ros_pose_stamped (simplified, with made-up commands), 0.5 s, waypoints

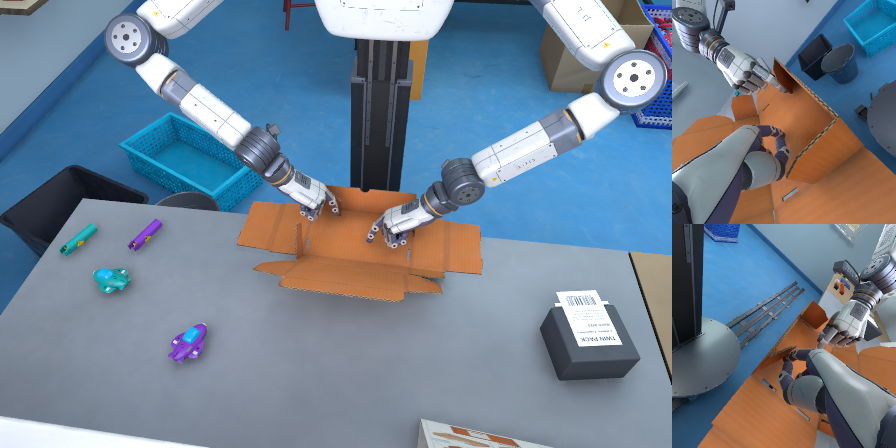R 327 -131 790, -1 -8 -100, -10 99 -8, 0, tips 32 78 95, 28 111 121, 5 40 64, -10 38 59, -22 38 54. L 383 80 771, 18 -3 -98, 1 100 -3, 0, tips 33 -78 95, 29 -110 121, 5 -40 64, -10 -38 58, -22 -38 54. Base. Camera 1093 57 1608, -67 -11 -74, -14 99 -1
right_pose: {position: {x: 0.3269, y: -0.1307, z: 0.7896}, orientation: {x: 0.049, y: -0.998, z: 0.038, w: 0.006}}
right_gripper: {position: 0.0000}
right_thumb: {thumb_x: 0.0323, thumb_y: 0.0783, thumb_z: 0.0946}
right_index: {index_x: 0.0285, index_y: 0.1108, index_z: 0.1211}
right_middle: {middle_x: 0.0055, middle_y: 0.0404, middle_z: 0.0639}
right_ring: {ring_x: -0.0100, ring_y: 0.0378, ring_z: 0.0590}
right_little: {little_x: -0.0220, little_y: 0.0376, little_z: 0.0544}
left_pose: {position: {x: 0.3826, y: 0.0799, z: 0.7715}, orientation: {x: 0.005, y: 0.996, z: -0.016, w: 0.089}}
left_gripper: {position: 0.0000}
left_thumb: {thumb_x: 0.0330, thumb_y: -0.0784, thumb_z: 0.0946}
left_index: {index_x: 0.0289, index_y: -0.1104, index_z: 0.1211}
left_middle: {middle_x: 0.0055, middle_y: -0.0401, middle_z: 0.0638}
left_ring: {ring_x: -0.0101, ring_y: -0.0380, ring_z: 0.0583}
left_little: {little_x: -0.0221, little_y: -0.0378, little_z: 0.0541}
base: {forward: 0.0000, left: 0.0000, turn_left: 0.000}

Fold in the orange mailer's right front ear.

right_pose: {position: {x: 0.3189, y: -0.1226, z: 0.7887}, orientation: {x: 0.084, y: -0.994, z: 0.062, w: 0.018}}
right_thumb: {thumb_x: 0.0323, thumb_y: 0.0784, thumb_z: 0.0945}
right_index: {index_x: 0.0291, index_y: 0.1110, index_z: 0.1210}
right_middle: {middle_x: 0.0054, middle_y: 0.0404, middle_z: 0.0638}
right_ring: {ring_x: -0.0100, ring_y: 0.0379, ring_z: 0.0590}
right_little: {little_x: -0.0219, little_y: 0.0374, little_z: 0.0543}
left_pose: {position: {x: 0.3818, y: 0.0819, z: 0.7648}, orientation: {x: 0.007, y: 0.996, z: 0.001, w: 0.090}}
left_index: {index_x: 0.0302, index_y: -0.1079, index_z: 0.1221}
left_middle: {middle_x: 0.0054, middle_y: -0.0401, middle_z: 0.0638}
left_ring: {ring_x: -0.0102, ring_y: -0.0381, ring_z: 0.0583}
left_little: {little_x: -0.0219, little_y: -0.0378, little_z: 0.0541}
